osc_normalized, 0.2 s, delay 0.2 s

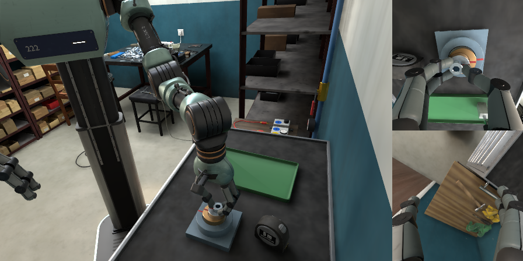R 641 -54 260, 0 0 -100, 0 100 0, 126, tips 0 -75 146, 12 74 147, -12 74 147. L 615 351 80, 0 4 -100, -70 -71 -3, 13, tips 0 15 144, 12 -15 146, -12 -14 146. Base. Camera 1017 240 538, -84 16 -51, 23 97 -8

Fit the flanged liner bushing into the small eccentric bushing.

[0.000, 0.000, 0.000, 0.000, 0.000, 0.000, -1.00, 0.000, 0.000, 0.000, 0.000, 0.000, 0.000, 0.000, 0.000, 0.000, 0.000, 0.000, 0.000, 0.000, 0.000, 0.000, 0.77, 0.000, 0.057, 0.019, 0.000, -0.045, 0.013, 0.000, -0.039, 0.013, 0.000, 0.000, 0.000]
